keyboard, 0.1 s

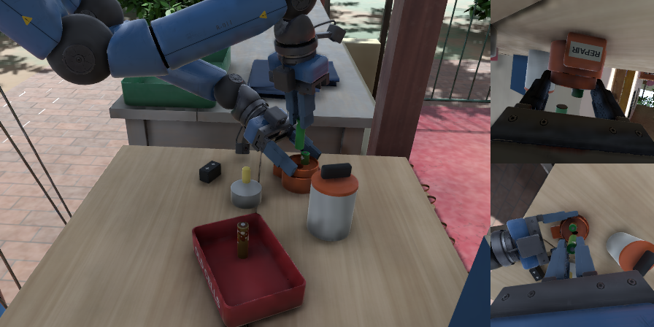R 106 311 694, 15 98 14, 70 0 -72, 15. L 115 404 700, 64 38 -66, 72 0 70, 65. Base. Camera 457, 0 51 86, 100 -1 0

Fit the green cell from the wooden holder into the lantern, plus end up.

R> f7 s1 q1 x15 L> x10
